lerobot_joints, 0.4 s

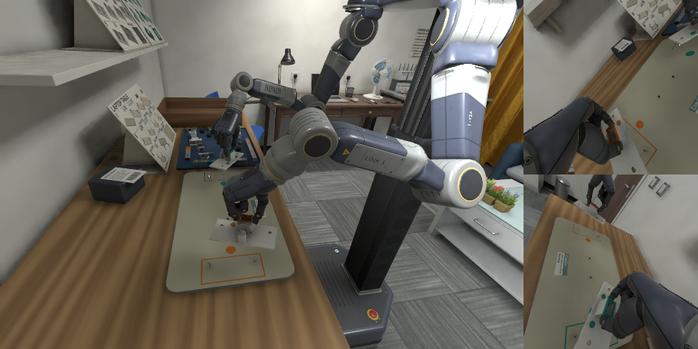R joints 8 27 -15 79 35 -80 -49, 530 -89 938, 0 0 -100, 54 84 0, 16, tips 15 24 124, 15 65 125, 6 45 63, -10 42 56, -22 42 51. L joints 63 32 -61 90 39 -70 -18, 521 279 956, 0 0 -100, -94 34 0, 17, tips 16 -23 124, 16 -64 125, 6 -46 62, -10 -43 56, -22 -42 51. Torso joints 709. Base. Camera 571 674 1298, -18 -84 -51, -98 17 5
{"right_j1.pos": 8.2, "right_j2.pos": 26.7, "right_j3.pos": -15.3, "right_j4.pos": 78.6, "right_j5.pos": 34.7, "right_j6.pos": -79.8, "right_j7.pos": -48.7, "right_grip.pos": 17, "right_thumb_x.pos": 15.0, "right_thumb_y.pos": 23.8, "right_thumb_z.pos": 124.1, "right_index_x.pos": 14.9, "right_index_y.pos": 65.4, "right_index_z.pos": 125.0, "right_middle_x.pos": 6.5, "right_middle_y.pos": 44.5, "right_middle_z.pos": 62.8, "right_ring_x.pos": -10.1, "right_ring_y.pos": 42.2, "right_ring_z.pos": 56.3, "right_little_x.pos": -21.7, "right_little_y.pos": 41.7, "right_little_z.pos": 51.2, "left_j1.pos": 62.7, "left_j2.pos": 31.7, "left_j3.pos": -61.0, "left_j4.pos": 90.5, "left_j5.pos": 39.4, "left_j6.pos": -69.9, "left_j7.pos": -18.0, "left_grip.pos": 18, "left_thumb_x.pos": 15.9, "left_thumb_y.pos": -22.6, "left_thumb_z.pos": 124.4, "left_index_x.pos": 16.2, "left_index_y.pos": -64.0, "left_index_z.pos": 125.4, "left_middle_x.pos": 6.4, "left_middle_y.pos": -45.5, "left_middle_z.pos": 62.5, "left_ring_x.pos": -9.8, "left_ring_y.pos": -42.9, "left_ring_z.pos": 56.2, "left_little_x.pos": -21.8, "left_little_y.pos": -41.5, "left_little_z.pos": 50.7, "t1.pos": 709.2, "forward.pos": 0.0, "left.pos": 0.0, "turn_left.pos": 0.0}

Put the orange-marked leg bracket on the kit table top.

{"right_j1.pos": 7.6, "right_j2.pos": 26.1, "right_j3.pos": -14.6, "right_j4.pos": 83.5, "right_j5.pos": 30.4, "right_j6.pos": -80.3, "right_j7.pos": -39.3, "right_grip.pos": 1, "right_thumb_x.pos": 16.1, "right_thumb_y.pos": 40.2, "right_thumb_z.pos": 120.2, "right_index_x.pos": 17.2, "right_index_y.pos": 50.3, "right_index_z.pos": 120.2, "right_middle_x.pos": 6.5, "right_middle_y.pos": 44.6, "right_middle_z.pos": 62.8, "right_ring_x.pos": -10.5, "right_ring_y.pos": 41.8, "right_ring_z.pos": 56.8, "right_little_x.pos": -21.2, "right_little_y.pos": 41.3, "right_little_z.pos": 51.6, "left_j1.pos": 59.5, "left_j2.pos": 30.0, "left_j3.pos": -60.2, "left_j4.pos": 87.4, "left_j5.pos": 32.3, "left_j6.pos": -65.7, "left_j7.pos": -9.9, "left_grip.pos": 2, "left_thumb_x.pos": 17.6, "left_thumb_y.pos": -39.7, "left_thumb_z.pos": 120.3, "left_index_x.pos": 18.2, "left_index_y.pos": -47.3, "left_index_z.pos": 120.1, "left_middle_x.pos": 6.4, "left_middle_y.pos": -45.2, "left_middle_z.pos": 62.9, "left_ring_x.pos": -10.0, "left_ring_y.pos": -42.3, "left_ring_z.pos": 56.0, "left_little_x.pos": -21.4, "left_little_y.pos": -41.5, "left_little_z.pos": 50.6, "t1.pos": 709.3, "forward.pos": 0.0, "left.pos": -0.1, "turn_left.pos": 0.0}
